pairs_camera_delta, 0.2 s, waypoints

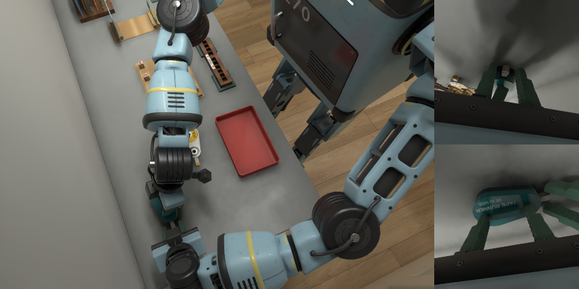R -139 140 826, -25 49 84, 40 84 -37, 58. L -109 212 817, -25 -23 94, -92 36 -16, 32. Base. Camera 856, 0 -40 -92

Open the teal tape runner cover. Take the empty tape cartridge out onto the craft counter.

R: position x=+0 y=+0 z=+0 | L: position x=+0 y=+1 z=+0 | base forward=+0 left=+0 turn_left=+0.0
